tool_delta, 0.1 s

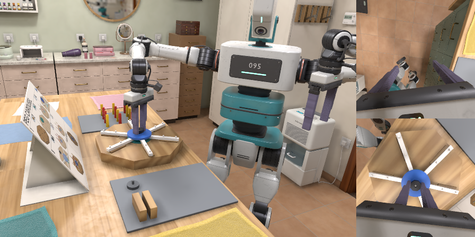R -137 482 1030, 0 100 0, -55 0 -84, 33. L 468 335 833, 0 100 -1, -76 0 -65, 115. Base. Camera 1442, 2 38 92, 100 -5 0

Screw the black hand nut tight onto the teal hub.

R500500500500499549467 L500500500 B500500500
